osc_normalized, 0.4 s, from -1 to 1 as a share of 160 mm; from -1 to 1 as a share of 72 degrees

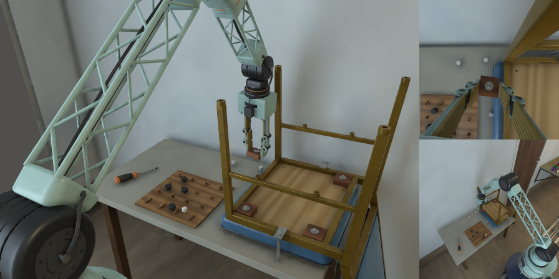R 669 -627 167, 11 -4 -99, -81 -58 -7, 54. Base. Camera -447 -189 803, 87 -20 -44, -25 -97 -6

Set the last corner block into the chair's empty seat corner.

[-0.311, -0.510, -0.040, -0.088, -0.024, 0.074, 0.47, 0.000, 0.000, 0.000]
